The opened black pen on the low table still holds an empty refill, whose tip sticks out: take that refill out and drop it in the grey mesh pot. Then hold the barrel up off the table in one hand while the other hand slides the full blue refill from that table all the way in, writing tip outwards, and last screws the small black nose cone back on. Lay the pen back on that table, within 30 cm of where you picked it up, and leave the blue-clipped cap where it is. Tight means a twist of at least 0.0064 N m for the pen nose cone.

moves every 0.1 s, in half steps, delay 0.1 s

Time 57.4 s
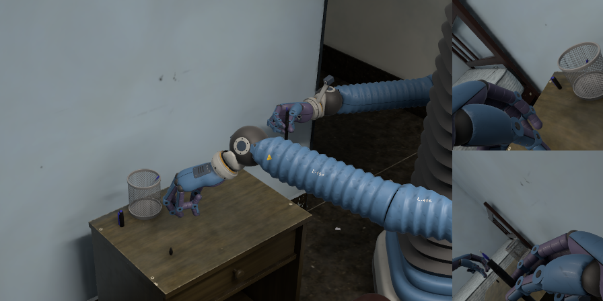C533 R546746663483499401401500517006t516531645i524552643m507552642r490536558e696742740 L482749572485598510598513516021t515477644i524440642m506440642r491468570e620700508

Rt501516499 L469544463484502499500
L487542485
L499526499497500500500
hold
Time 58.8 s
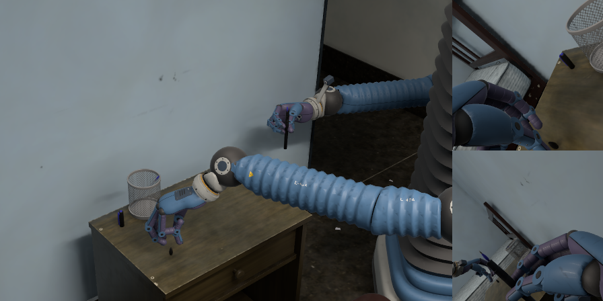C533 R545746663483499401401500517006t516531645i524552643m507552642r490536558e696742741 L474760562486599498598514513021t515477644i524440642m506440642r491468570e615700512

L500520503t500496500i499501500m500502499r500500499
L501524501t500499500m500501500r501500500
L500520500t500499500m500501500
L500516500501502501500t500497500i500502500m500502500r500500498
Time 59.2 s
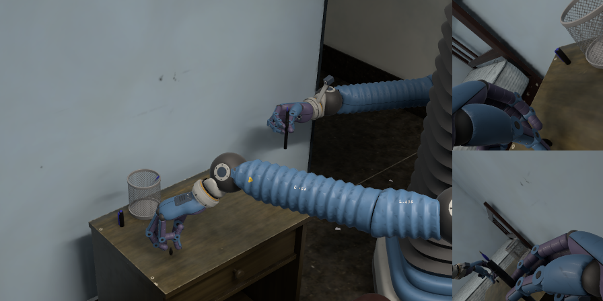C533 R545746663483499401401500517006t516531645i524552643m507552642r490536558e696742740 L474765562487599498598514513018t515474644i523442642m506442642r492468570e616701513

L501514501t500499500i501500500m500501500r500500501
L501510501t500498500r500500501
L500506503t500502500i500500501
L501502501i500501500
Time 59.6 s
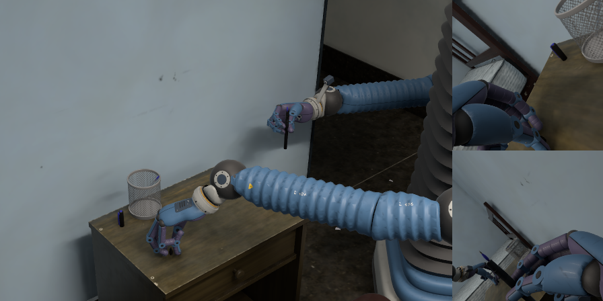C533 R546746663483499401401500517006t516531645i524552643m507552642r490536558e696742741 L474768562486599499598514512015t515473644i524442642m506443642r492468571e616702514

L501498501
hold
hold
L501496501
L501492501
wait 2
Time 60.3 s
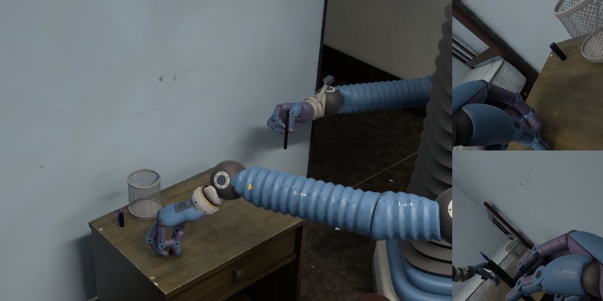C533 R546746663483499401401500517006t516531645i524552643m507552642r490536558e696742740 L474768562486599499598514512016t515474644i524443642m506443642r492468571e616702514

hold
Lt501494500i500501500m500501500
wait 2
Lt500496500i500501500m500501500
Lt500496500i500501500m500501500
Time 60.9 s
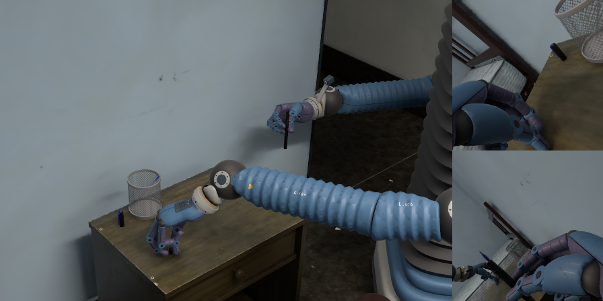C533 R545746663483499401401500517006t516531645i524552643m507552642r490536558e696742741 L474768562486599499598514512009t516468644i524444642m506444642r492468571e616702514

Li500501500m500501500
Lt501497499i500501500m500501500
Li500501500m500501500
Lt501497499i500501500m500501500
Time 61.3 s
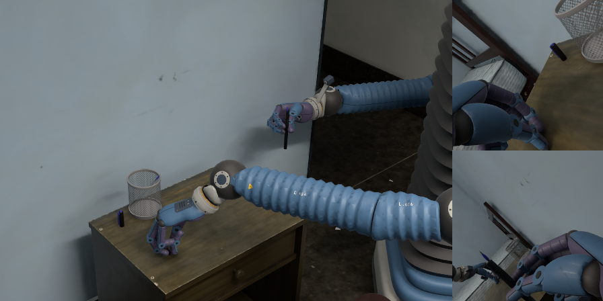C533 R546746663483499401401500517006t516531645i524552643m507552642r490536558e696742741 L474768562486599499598514512004t516465644i524445642m506445642r492468571e616702514

Lt500497500i500501500m500501500
Li500501500m500501500
Lt500498500
Lt500497500m500501500
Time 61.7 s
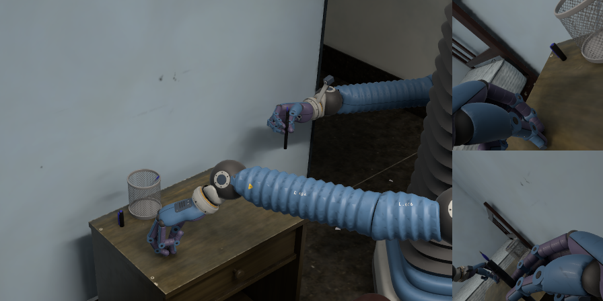C533 R546746663483499401401500517006t516531645i524552643m507552642r490536558e696742741 L474768562486599499598514512001t516462644i524446642m506446642r492468571e616702514

hold
Lt501496500i499501500
hold
Lt500498500
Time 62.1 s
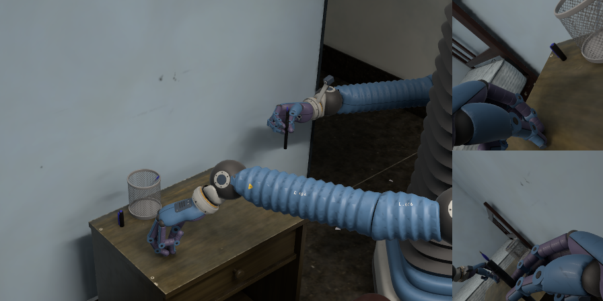C533 R545746663483499401401500517006t516531645i524552643m507552642r490536558e696742741 L474768562486599499598514512000t517461644i524446642m506446642r492468571e616702514

hold
hold
hold
hold
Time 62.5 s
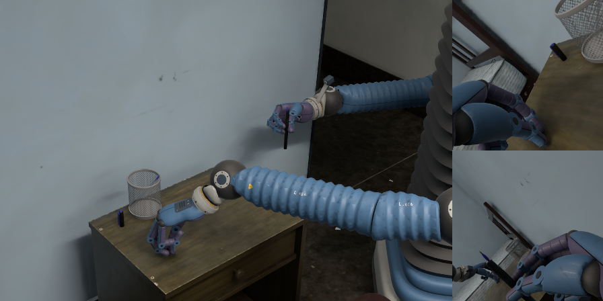C533 R546746663483499401401500517006t516531645i524552643m507552642r490536558e696742741 L474768562486599499598514512000t517461644i523446642m506446642r492468571e616702514

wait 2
L501484501
L501470501
L506454505e495484487
L512448514500502500500
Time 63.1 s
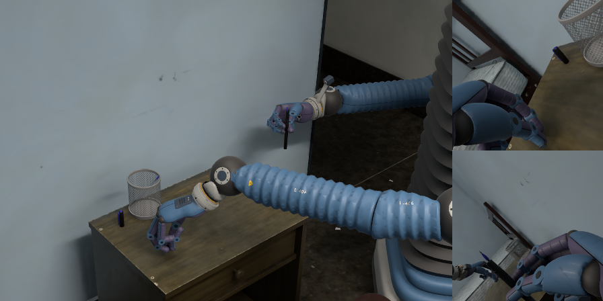C533 R545746663483499401401500517006t516531645i524552643m507552642r490536558e696742740 L474763563486599499598514512000t517461644i523446642m506446642r492468571e616701513

L524442533499508499500
L539444552499512499500
L550450569500516500500
L558458579500520500500
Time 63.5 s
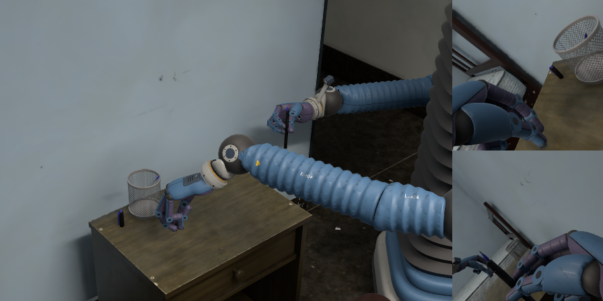C533 R546746663483499401401500517006t516531645i524552643m507552642r490536558e696742740 L481752572486599499599514505000t517461644i523446642m506446642r492468571e618699509

Rt501515498i498492496m499493497 L561462584499520499500e505496491
L561464584499520499500
L561462584500520497500
L561464584500520497500
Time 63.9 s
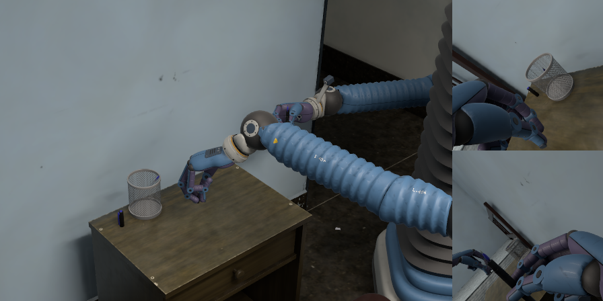C533 R545746663483499401401500517006t515531644i524552642m506552642r490536558e696742740 L492746587486599500599514492000t517461644i523446642m506446642r492468571e619698508

L561462584501520499500
L561464584501520499500
L561464584499522499500e489502509
L561464584499522499500e485500510
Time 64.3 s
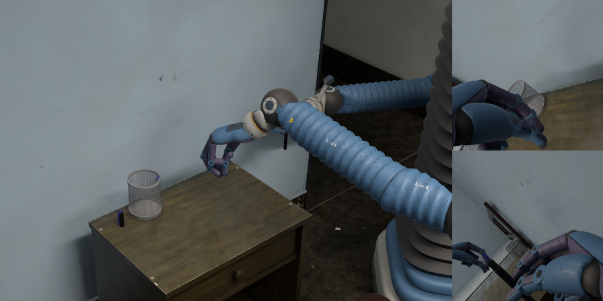C533 R546746663483499401401500517006t515531644i524552642m506552642r490536558e696742740 L506739607487599502596513476000t517461644i523446642m506446642r492468571e618699509

L561462584501520499500e484502515
L561462584501520499500
L561462584499520499500
L561462584499520499500
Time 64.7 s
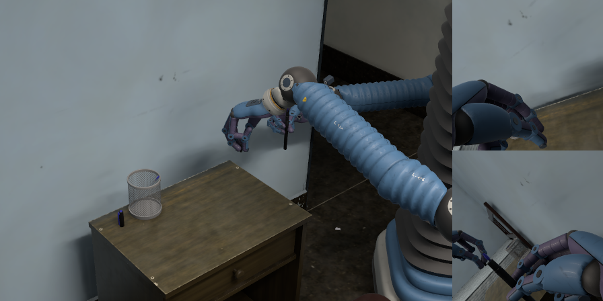C533 R546746663483499401401500517006t515531644i524552642m506552642r490536558e696742740 L519732624488599503592512462000t517461644i523446642m506446642r492468571e615700513

L559462586500520497500
L559464583500520497500
L561462584500520500500
L559464583500520500500e472506539
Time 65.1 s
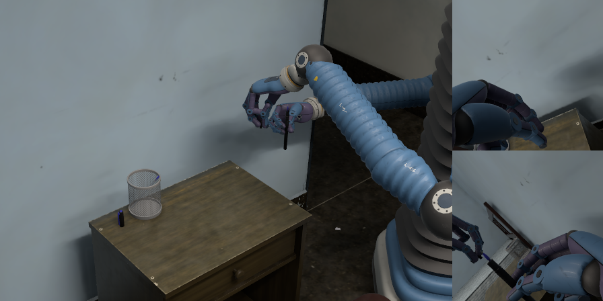C533 R545746663483499401401500517006t515531644i524552642m506552642r490536558e696742740 L531724642490599504585511449000t517461644i523446642m506446642r492468571e610703520

L556466577499518499500
L549468568499516499500
L543478557501514499500
L534484548501512499500
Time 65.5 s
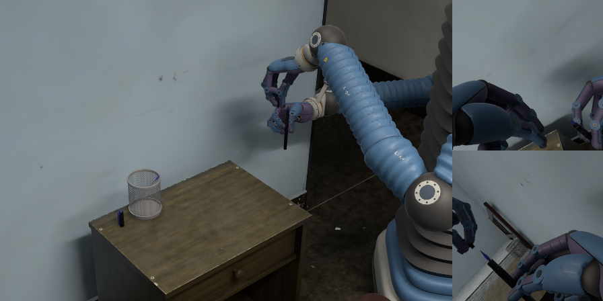C533 R546746663483499401401500517006t515531644i524552642m506552642r490536558e696742740 L541719656491599505579511439000t517461644i523446642m506446642r492468571e605704528

L527494536500510500500
L521500528500506500500
L513510518501504499500
L506516508
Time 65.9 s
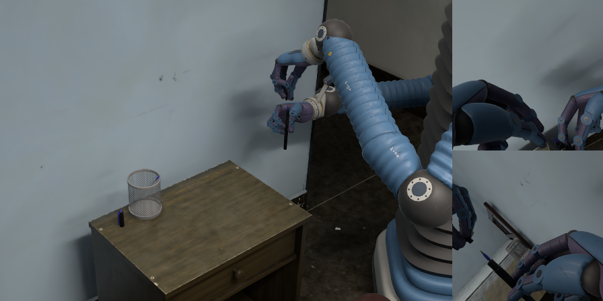C533 R546746663483499401401500517006t515531644i524552642m506552642r490536558e696742740 L546719662491599506576510435000t517461644i523446642m506446642r492468571e604706532

L503512500
hold
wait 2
Rm500492496
hold
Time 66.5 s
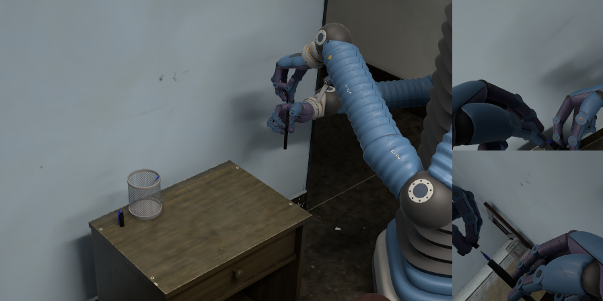C533 R546746663483499401401500517006t515531644i524552642m506552642r490536558e696742740 L546721662492599506575510435000t517461644i523446642m506446642r492468571e605706532

L500498500499500501500
hold
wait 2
L504496501497500500500
L506498503496500502500
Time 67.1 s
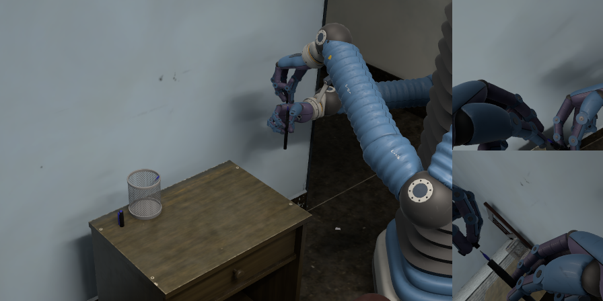C533 R546746663483499401401500517006t515531644i524552642m506552642r490536558e696742740 L546721662491599505575510435000t517461644i523446642m506446642r492468571e605706532

L507498504494500500500
L506498505494500500500
L503498503
L501502501
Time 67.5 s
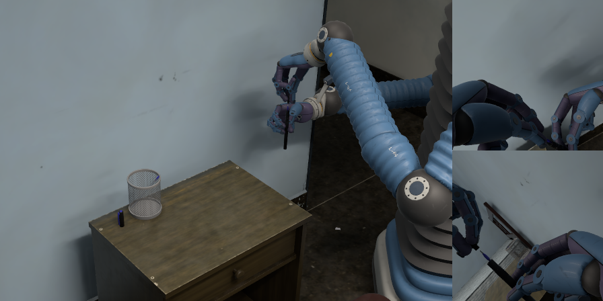C533 R545746663483499401401500517006t515531644i524552642m506552642r490536558e696742740 L547722663491600502575508435000t517461644i523446642m506446642r492468571e604706534

L503504500
L503502500
L501500499
L500500500
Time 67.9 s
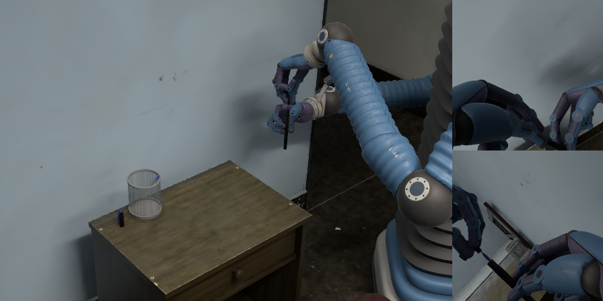C533 R546746663483499401401500517006t515531644i524552642m506552642r490536558e696742740 L547723663491600502575508435000t517461644i523446642m506446642r492468571e604707534

hold
hold
hold
L503498500499500501500
Rt503516499m499491495
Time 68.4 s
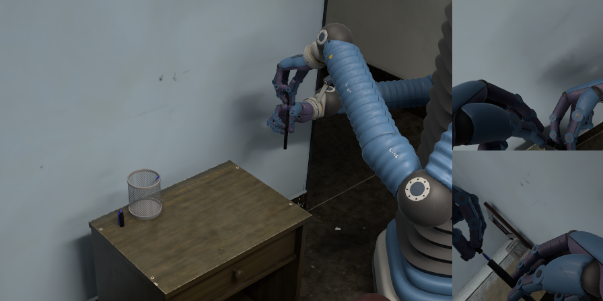C533 R546746663483499401401500517006t515531644i524552642m506552642r490536558e696742740 L547723663491600501575508435000t517461644i523446642m506446642r492468571e604707534

L501500501
L501500501
L503502500
hold
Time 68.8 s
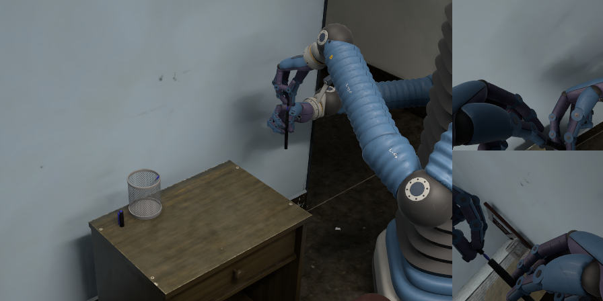C533 R546746663483499401401500517006t516531644i525552642m506552642r490536558e696742740 L547724663490600501575508435000t517461644i523446642m506446642r492468571e604707534

L501500499
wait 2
L501498501
hold
Rt501515499m500492496 L501496501
L501490501
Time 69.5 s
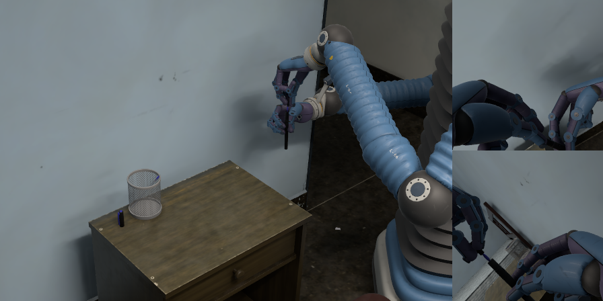C533 R546746663483499401401500517006t516531644i524552642m506552642r490536558e696742740 L547724663490600501575508435000t517461644i523446642m506446642r492468571e604707534

L501486501
L501484501
L501486501
hold
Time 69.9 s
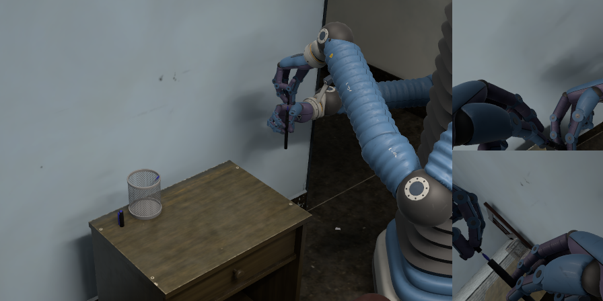C533 R545746663483499401401500517006t516531644i524552642m506552642r490536558e696742740 L547722663490600501575508435000t517461644i523446642m506446642r492468571e603707534

hold
hold
L500496497501500499500
L498496496504500496500
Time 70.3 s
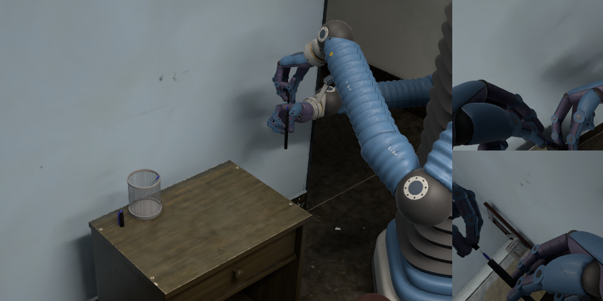C533 R546746663483499401401500517006t516531644i524552642m506552642r490536558e696742740 L547722663491600501575508435000t517461644i523446642m506446642r492468571e603707534

L496496496505500494500
L496498496504500496500
L497500497504500498500e500496492
L501502499
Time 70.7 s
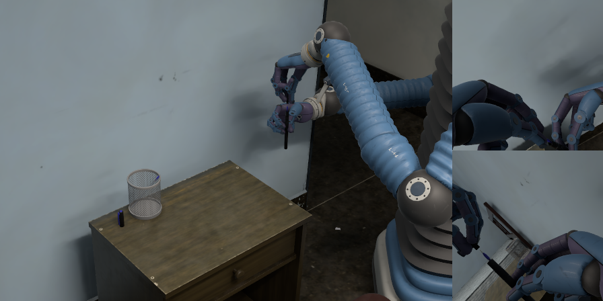C533 R546746663483499401401500517006t516531644i524552642m506552642r490536558e696742740 L546722662494600505576508435000t517461644i523446642m506446642r492468571e604706532

L503502500
L503502500
hold
L500500500
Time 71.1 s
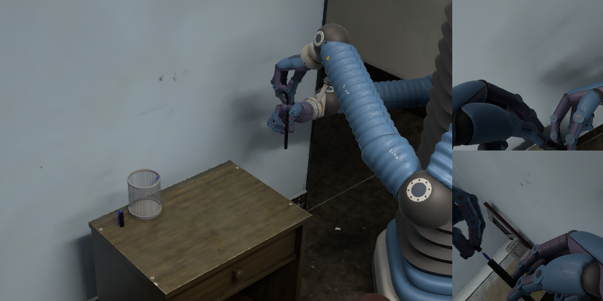C533 R546746663483499401401500517006t516531644i524552642m506552642r490536558e696742741 L546723662494600505576508435000t517461644i523446642m506446642r492468571e604706532

hold
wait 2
L503498500499500499500
hold
hold
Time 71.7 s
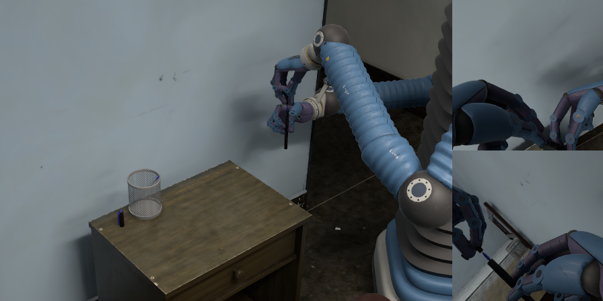C533 R546746663483499401401500517006t516531644i524552642m506552642r490536558e696742741 L546723662494600505576507435000t517461644i523446642m506446642r492468571e604706532

L501500501
hold
L503502500
hold
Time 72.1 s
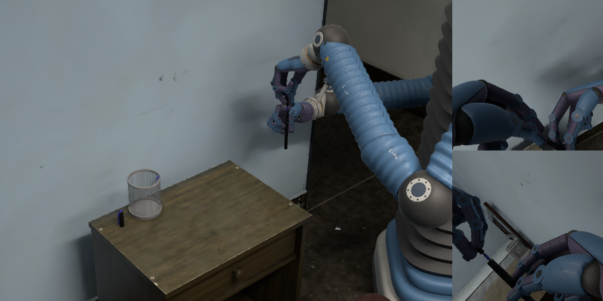C533 R546746663483499401401500517006t516531644i524552642m506552642r490536558e696742741 L546724662495600504576507435000t517461644i523446642m506446642r492468571e604706532

L501500499
hold
hold
L501498501
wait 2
L501500499
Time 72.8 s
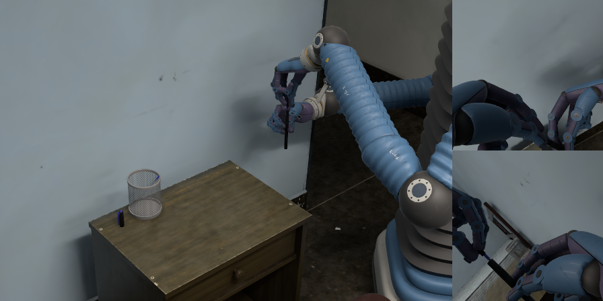C533 R546746663483499401401500517006t516531644i524552642m506552642r490536558e696742741 L546724662495600504576507435000t517461644i523446642m506446642r492468571e605707532

L501502499
L501504499
L501504499
L501504499
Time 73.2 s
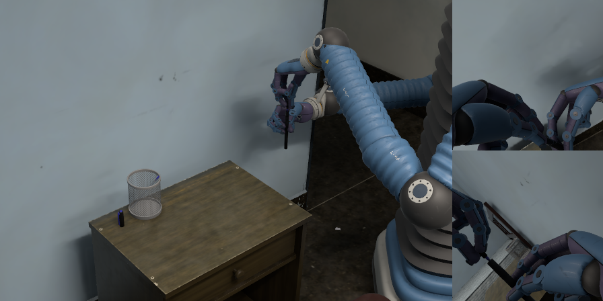C533 R546746663483499401401500517006t516531644i524552642m506552642r490536558e696742741 L546726662495600504576507435000t517461644i523446642m506446642r492468571e605707532

Rt500516499 L501502499
L501502499
hold
L501500501
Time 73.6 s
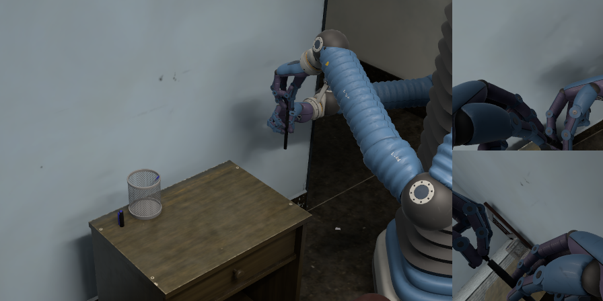C533 R546746663483499401401500517006t514531645i524552642m506552642r490536558e696742741 L546727662495600504576507435000t517461644i523446642m506446642r492468571e606707531

L501500501
hold
hold
hold
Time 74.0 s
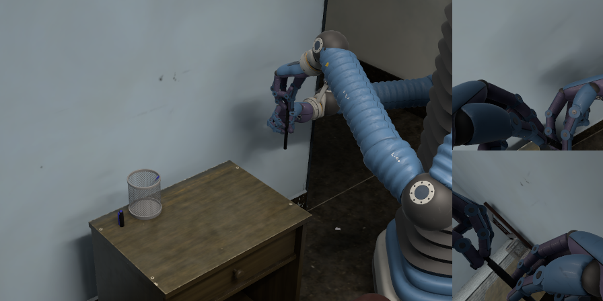C533 R546746663483499401401500517006t514531645i524552642m506552642r490536558e696742741 L546727662495600504576507435000t517461644i523446642m506446642r492468571e606707531

Lt499506500i500499500m500499500
hold
Lt499506500
Rt502515498 Lt499505500i500499500m500499500
Lt499504500i500499500m500499500
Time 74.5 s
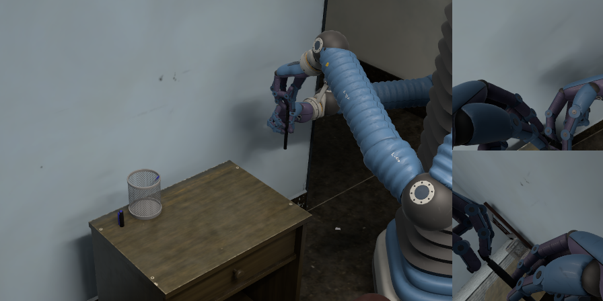C533 R546746663483499401401500517006t514531645i524552642m506552642r490536558e696742741 L546727662495600504576507435007t516467644i523445642m506445642r492468571e606707531

Lt499503500i500499500
Lt499503500i500499500m500499500
Li500499500m500499500
Lt500503500i500499500m500498500
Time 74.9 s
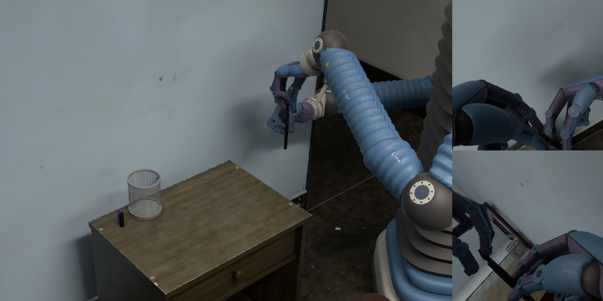C533 R546746663483499401401500517006t515531644i524552642m506552642r490536558e696742741 L546727662495600504576507435012t515471644i523444642m506444642r492468571e606707531

Lt500503500i500499500
hold
Lt499503500
hold
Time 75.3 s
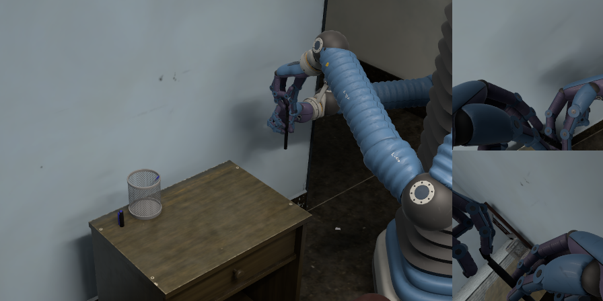C533 R546746663483499401401500517006t515531644i524552642m506552642r490536558e696742741 L546727662495600504576507435015t515473644i524443642m506443642r492468571e606707531

L500498500497500497500
L499502501494500495500t500502500
L496504504491500492500t500501500i500501500
L496504504490500490500i499500500
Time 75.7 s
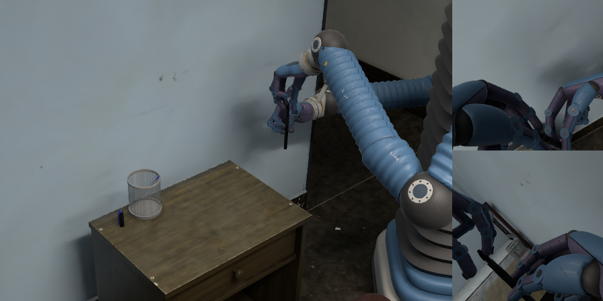C533 R546746663483499401401500517006t515531644i524552642m506552642r490536558e696742741 L546728662497600502576503435018t514475644i524442642m506443642r492468571e604707533

L496500504491500492500t500499500
Li500499500
L501496501499500499500m500499500
Lt500499500
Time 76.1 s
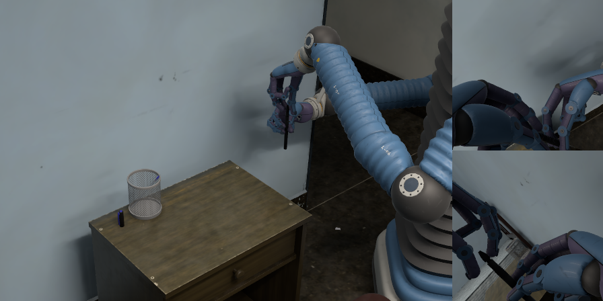C533 R546746663483499401401500517006t515531644i524552642m506552642r490536558e696742741 L545729662502600497576496435017t514475644i523442642m506442642r492468571e601706536

Rt503516499m500492495
L501498499500496500500
L501498499500484500500
L501496501499470501500
